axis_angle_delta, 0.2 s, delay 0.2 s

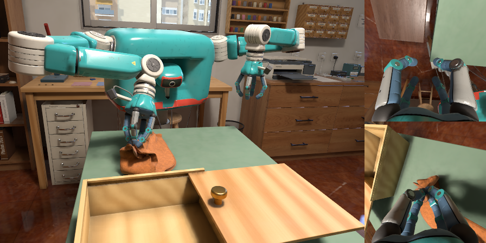R 441 -278 80, 48 -38 -79, -57 55 -61, 2, tips 0 -3 123, 7 0 125, 0 12 125, -7 0 126. L 345 213 141, 0 1 -100, 54 -84 -1, 47, tips 0 30 123, 30 0 123, 0 -30 123, -30 0 123. Base. Camera 1033 -509 362, -80 50 -33, 52 85 5

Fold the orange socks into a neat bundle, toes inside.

right position: -3.2 4.5 -2.0; rotation: -0.80 -0.49 0.34 16.7; gripper: 0.0; thumb: 0.0 1.1 -0.7; index: -2.1 0.0 -1.3; middle: 0.0 -2.2 -1.3; ring: 2.2 0.0 -1.5
left position: 0.0 0.0 -0.1; rotation: -0.53 0.76 -0.37 0.1; gripper: 4.7; thumb: 0.0 0.0 0.0; index: 0.0 0.0 0.0; middle: 0.0 0.0 0.0; ring: 0.0 0.0 0.0
base: 0.0 0.0 0.0
